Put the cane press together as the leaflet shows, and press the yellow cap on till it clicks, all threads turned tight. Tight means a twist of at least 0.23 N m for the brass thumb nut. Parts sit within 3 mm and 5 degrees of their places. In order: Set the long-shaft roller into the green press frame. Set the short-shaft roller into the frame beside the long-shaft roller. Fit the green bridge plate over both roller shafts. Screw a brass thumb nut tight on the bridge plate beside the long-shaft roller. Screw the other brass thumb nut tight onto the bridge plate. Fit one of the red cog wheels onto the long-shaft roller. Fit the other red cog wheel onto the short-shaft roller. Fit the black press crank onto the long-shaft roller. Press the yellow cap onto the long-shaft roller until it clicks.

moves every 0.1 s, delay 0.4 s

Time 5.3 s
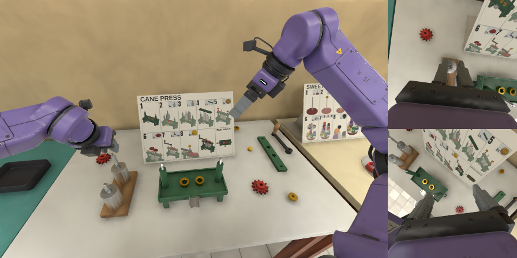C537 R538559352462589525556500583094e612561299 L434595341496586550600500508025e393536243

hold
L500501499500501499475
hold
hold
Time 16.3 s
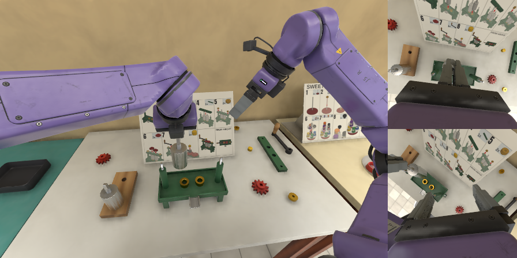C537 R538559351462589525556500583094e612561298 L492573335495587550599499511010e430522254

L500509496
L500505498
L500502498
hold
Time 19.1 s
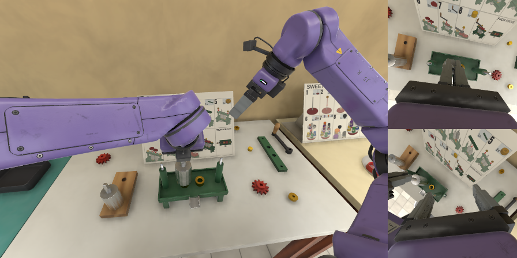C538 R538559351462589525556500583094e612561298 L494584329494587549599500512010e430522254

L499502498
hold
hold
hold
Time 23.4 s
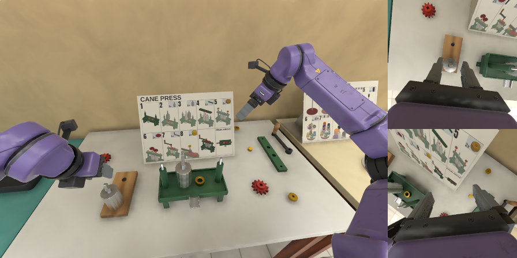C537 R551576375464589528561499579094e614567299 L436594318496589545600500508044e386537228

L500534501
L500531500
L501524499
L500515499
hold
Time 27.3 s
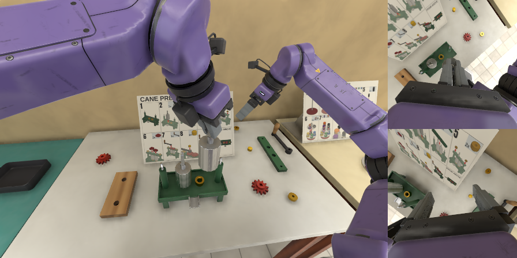C537 R551576375464589528561499579094e613567299 L515554318533590530569499428010e427523254

L491554506500517500500e482527517
L495542501e488520512
L497531499e492514508
L498521498e495508504
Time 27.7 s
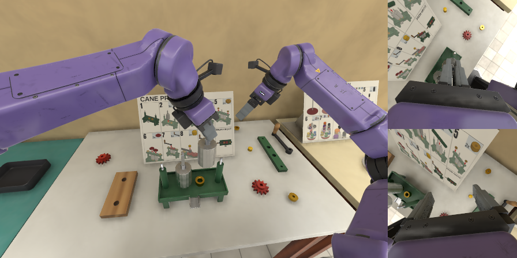C538 R551576375464589528561499579094e614567299 L513571329541589521546500411010e425535266

L498514498500501500500e497505502
L499508498e498503501
L499504498e499502501
L499500499e499500500
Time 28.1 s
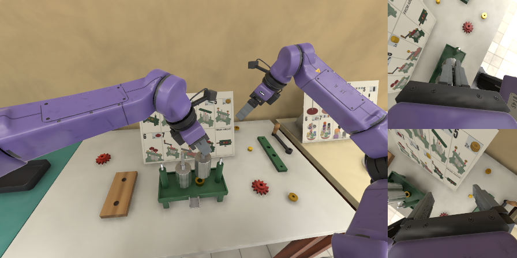C538 R551576375464589528561500579094e614567299 L512584330543589517537500407010e421540270

Le500499500
hold
hold
hold
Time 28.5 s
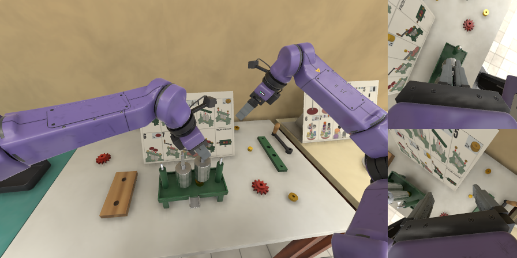C538 R551576375464589528561500579094e613567299 L512587329542589516537499407010e421541270

hold
hold
L499495498
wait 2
L498496498
L497498497
L495499497
L495500497
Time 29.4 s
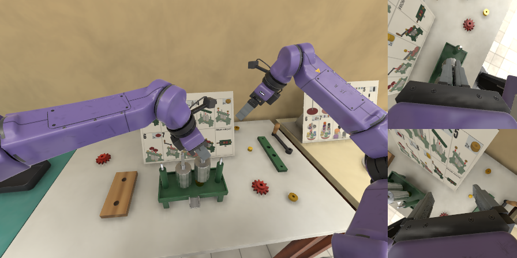C538 R551576375464589528561500579094e614567299 L512587329542589516537499407010e421541270

L495501497
L497502498
L498503498
L499504499
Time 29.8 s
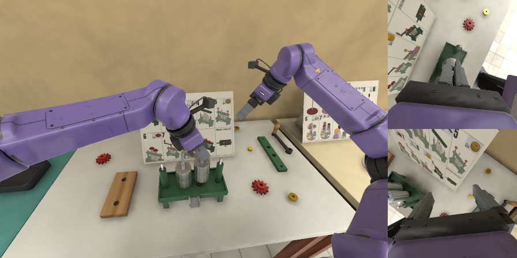C538 R551576375464589528561500579094e613567299 L511587329543589516537499407010e420541270

L499504499
L500504499
L500505498
L500504498
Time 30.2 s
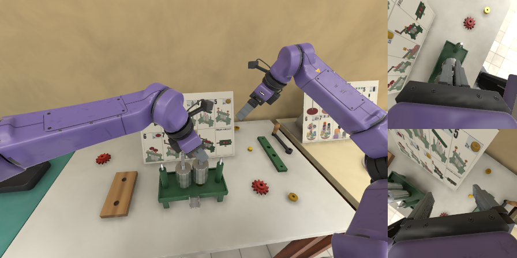C538 R551576375464589528561500579094e614567299 L510589329543589516537499407010e419542270

L499503498500500499500
hold
hold
hold
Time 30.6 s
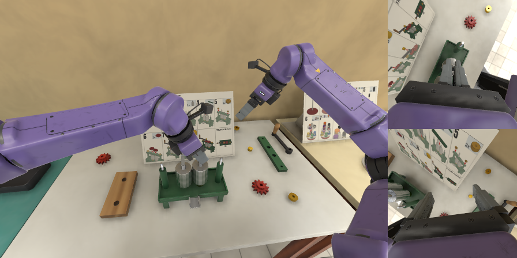C538 R551576375464589528561500579094e614567299 L510591329542589517537500407010e419543270

hold
R507505503500504500500 L501501499500500500512
R516512508500508500500 L501499499
R530522514500515501500 L500490499
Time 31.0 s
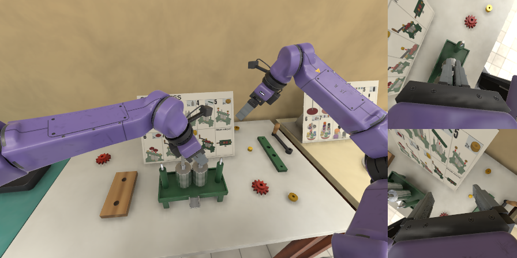C538 R551576375464589528561500579094e614567299 L510592329543589517537500407010e418543270

R542529518500520501497 L500478501
R552533518500524501500 L497462511499499500500
R558533515500526500494 L492451520499497500500
R560533510500527500500 L477451527500494500500
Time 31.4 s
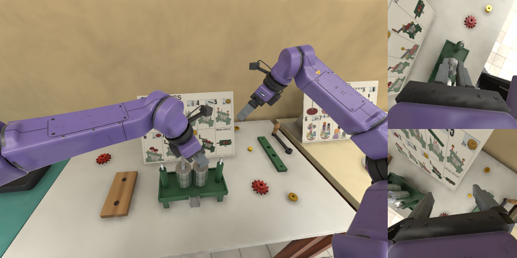C537 R555578377466589530565500576094e615568298 L510592329543589517537500407022e418543271

R562533506500527499494 L459459528500491500500
R560536501500527500500 L442473523500489500500
R557539498500527500494 L431485516500488500500
R549546495500527500500 L426496507500487500500e459498475
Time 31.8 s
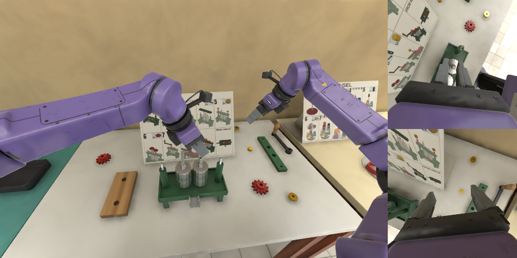C537 R570588382474589537582500557085e620573292 L508580333543589518539500408022e421540270

R541551494500526500494 L425504501500487500500
R529550494500523500500 L425509497500487501500
R518545496500519499497 L425513494500487501500
R509536497500513499500 L425516491499487501500
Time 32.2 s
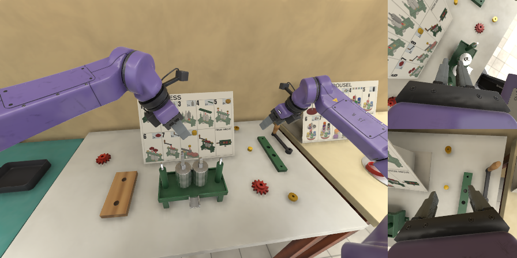C537 R586598382483589543594501535073e624577286 L493573339541589522548500412022e416539267

R503529499 L425518489499487500500
R501522499 L426519487499487500500
R501516500 L427521486500487500500
R500511500 L428522485500487501500
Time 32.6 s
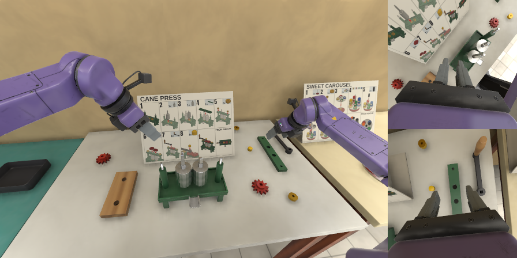C537 R595613380494589545599501512064e627581279 L471575339537589528560500420022e403539258

R500506500 L428523484500487501500
L429524483499487501500
L431524483499487500500
R500501500 L438523484499489500500
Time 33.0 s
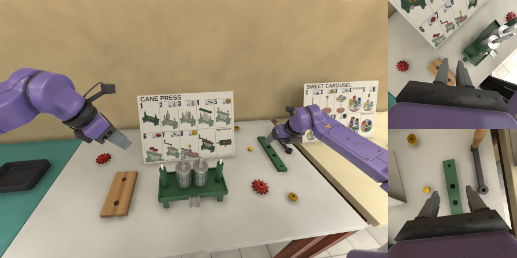C537 R596620380497589545600500507064e628582277 L446582335533588533571500430022e387545244

L448520486499491500500
L461516489
R500500500 L473512492
L484508495
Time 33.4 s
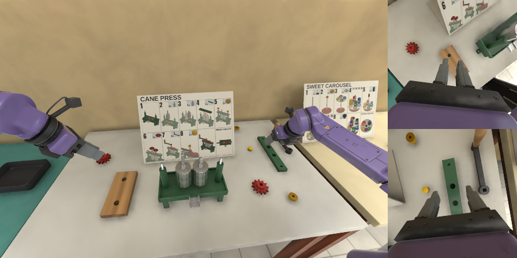C537 R596621380497589545600500507064e628582277 L425589330528589537580500440022e379551232

hold
hold
hold
hold
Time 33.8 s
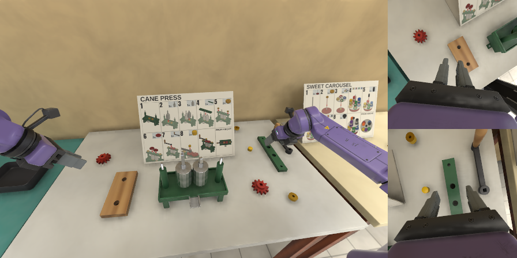C537 R596621380497589545600500507064e628582277 L415593327527589538582499443022e376555227

hold
hold
L500500500
L500500501
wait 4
R500509500500500500494
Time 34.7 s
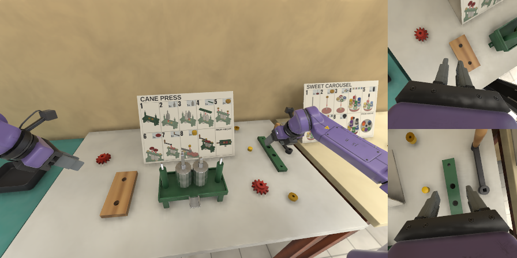C537 R596621380497589545600500508064e628582277 L414594327526589537582499443022e376555227

R500518500500500500489
R500530500
R499535500
R499532500
R499525499
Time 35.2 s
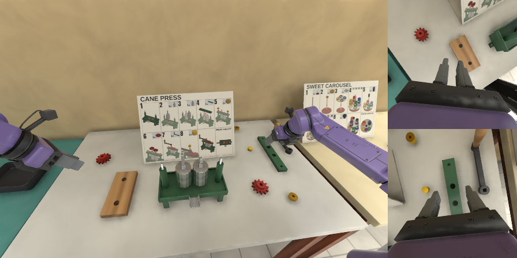C537 R596622380497589545600500508053e628582277 L414594327526589537582499443022e376555227

R500515499
R500508499
hold
R500501500500500500460
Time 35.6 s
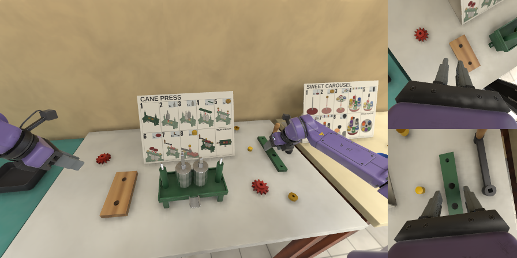C537 R596631380497589545600500507053e628583277 L414594327526589537582499443022e376555227

R500500500500500500460
R500500500500500500460
R500500500500500500490
R500500500500500500490
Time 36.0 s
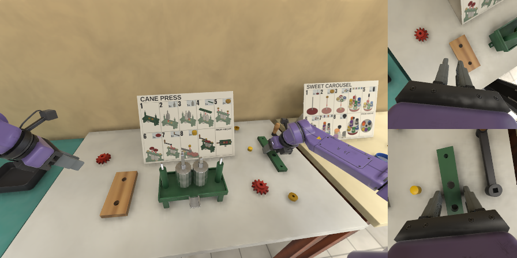C537 R596634380497589545600500507053e628583277 L414594327526589537582499443022e376555227

R500500500500500500490
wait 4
R500492500
R499483500500498500500
R498467500500494500500
R496451500501488500500
R494435497501483500500
R492427496501479500500
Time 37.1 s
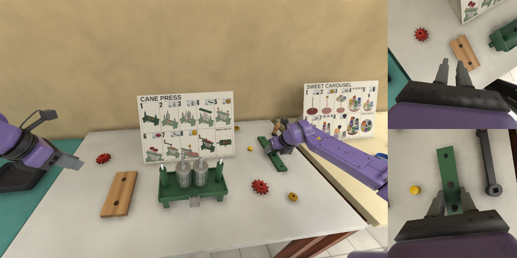C537 R596634380497589545600500507038e628583277 L414594327526589537582499443022e376555227

R487422495501476500500
R481422493501475501500
R473425490501475501500
R464429485501475501500
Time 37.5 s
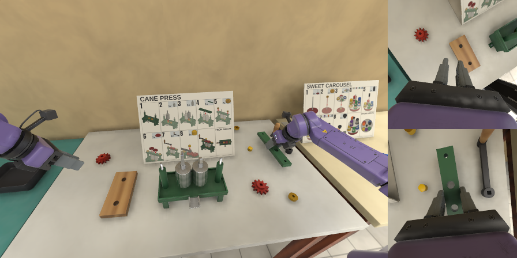C538 R595621380491589544598500519038e627582277 L414594327526589537582499443022e376555226

R454438480501475500500
R445447475501474500500
R438458471501474500500
R433467468501474501500
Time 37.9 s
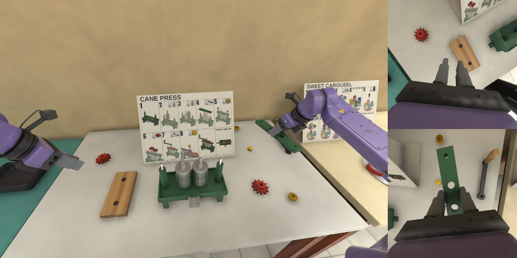C538 R589600378480590540590501543038e626578282 L414594327526589537582499443022e375555226

R432475465501475501500
R431481463501475501500e491492515
R431484462500475500500
R431486461500474500500
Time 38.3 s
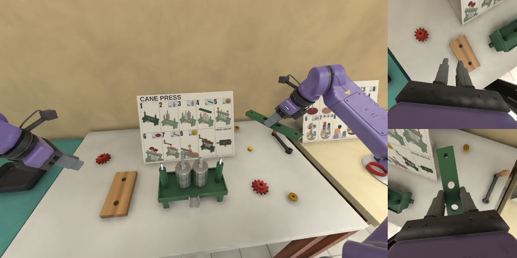C538 R574585371470589534576500565038e623574286 L414594327526589537582499443022e376555226

R431487460500474500500
R431487459501474501500
R432486458501474501500
R433485457500474501500
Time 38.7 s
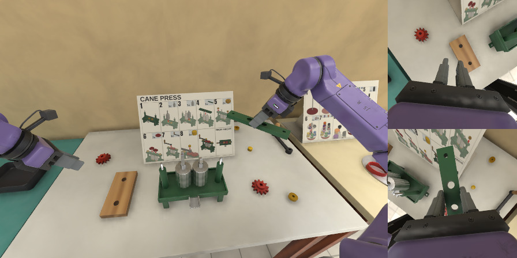C538 R556581362463589527559500581038e621572290 L414594327526589537582499443022e376555226

R434484457500474500500
R435483457500475500500
R436482456500475500500e464483529
R438482457500476501500
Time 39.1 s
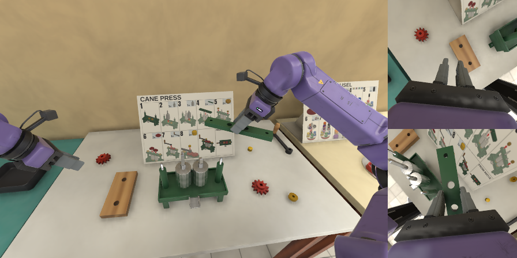C538 R533577350457589515533500595038e615568298 L414594327526589537582499443022e376555226

R446485461500479501500
R456491468500484501500
R472501479500490501500 L500500499
R485509488
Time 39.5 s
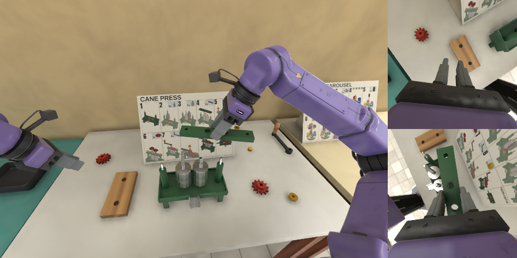C538 R514573337455589503507500600038e605562306 L414594327526589537582499443022e376555226

R494512495
R499511498
R500507499
R500503499
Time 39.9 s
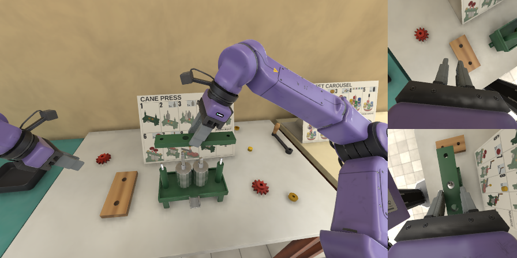C537 R501572328455589495490500600038e598560311 L414594327526589537582499443022e376555226

hold
R501499499
hold
hold
